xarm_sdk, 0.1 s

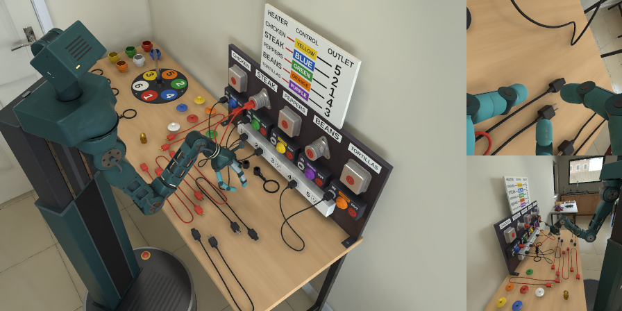R 385 301 148, 69 -20 -69, 1 -96 29, 39, tips 0 -28 152, 24 14 152, -24 14 152. Base. Camera 704 -571 1308, -25 63 -73, 92 38 1
arm.set_servo_cartesian([384.9, 300.6, 147.9, 157.3, -41.4, 16.1])
arm.set_gripper_position(226)
arm.move_thumb(0.0, -28.1, 152.1)
arm.move_index(24.0, 13.8, 152.4)
arm.move_middle(-24.4, 14.1, 152.1)
base.move(0.0, 0.0, 0.0)

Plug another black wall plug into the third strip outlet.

arm.set_servo_cartesian([392.9, 264.2, 101.1, 150.6, -44.1, 11.3])
arm.set_gripper_position(228)
arm.move_thumb(0.0, -27.3, 152.1)
arm.move_index(24.4, 13.8, 152.5)
arm.move_middle(-24.2, 13.7, 152.2)
base.move(0.1, 0.0, 0.0)
